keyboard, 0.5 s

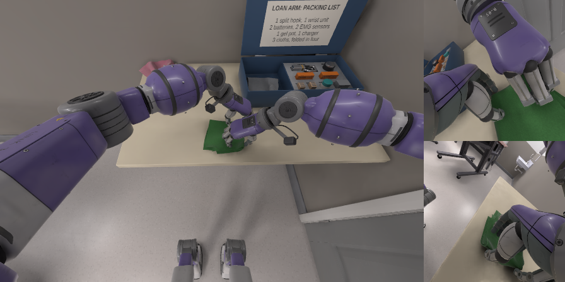R 95 499 277, 0 100 7, -100 0 2, 40, tips 15 19 124, 21 75 125, 4 75 125, -12 74 122. L 97 499 363, 0 100 0, -100 0 1, 41, tips 15 -19 124, 21 -75 126, 4 -75 125, -12 -75 122. Base. Head 0 60. Camera 1288, 0 87 50, 100 0 0

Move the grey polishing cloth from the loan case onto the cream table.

R> r15 k1 x1 L> r17 x1
